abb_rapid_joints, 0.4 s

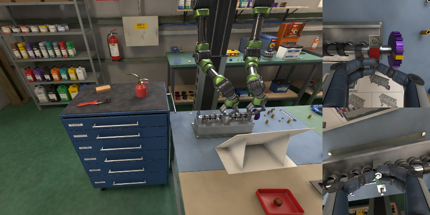R joints -9 13 68 40 -74 97, 538 -79 153, -1 -1 -100, -10 -99 1, 3, tips 0 -9 128, 12 10 130, -12 11 130. L joints -22 19 61 -37 -92 -71, 538 106 154, -1 -2 -100, 9 100 -2, 2, tips 0 10 129, 12 -9 131, -12 -9 131. Torso joints 841. Base. Camera 1370 -578 802, -83 4 -56, 6 100 -2
T_ROB_R: MoveAbsJ [-9.4,13.2,68.3,39.5,-74.1,96.6], vmax, fine, tool0;
T_ROB_R: g_MoveTo 2.6;
T_ROB_R: Set_thumb [0.0,-9.3,128.0];
T_ROB_R: Set_index [11.5,9.6,130.2];
T_ROB_R: Set_middle [-11.5,11.2,130.3];
T_ROB_L: MoveAbsJ [-21.7,18.5,61.0,-36.7,-92.1,-70.9], vmax, fine, tool0;
T_ROB_L: g_MoveTo 1.6;
T_ROB_L: Set_thumb [0.0,9.6,129.1];
T_ROB_L: Set_index [11.5,-9.3,130.9];
T_ROB_L: Set_middle [-11.5,-8.9,130.7];
Set_torso [840.7];
Set_base [0.0,0.0,0.0];

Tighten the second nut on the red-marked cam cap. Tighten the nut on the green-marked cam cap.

T_ROB_R: MoveAbsJ [-13.6,6.2,77.4,21.2,-48.2,146.1], vmax, fine, tool0;
T_ROB_R: g_MoveTo 0.0;
T_ROB_R: Set_thumb [0.0,-6.5,127.2];
T_ROB_R: Set_index [11.5,7.7,128.8];
T_ROB_R: Set_middle [-11.5,7.7,129.4];
T_ROB_L: MoveAbsJ [-21.5,9.1,73.6,-37.5,-65.0,-109.0], vmax, fine, tool0;
T_ROB_L: g_MoveTo 0.0;
T_ROB_L: Set_thumb [0.0,3.0,124.6];
T_ROB_L: Set_index [11.5,-4.3,127.9];
T_ROB_L: Set_middle [-11.5,-4.4,127.8];
Set_base [-0.2,0.0,0.0];
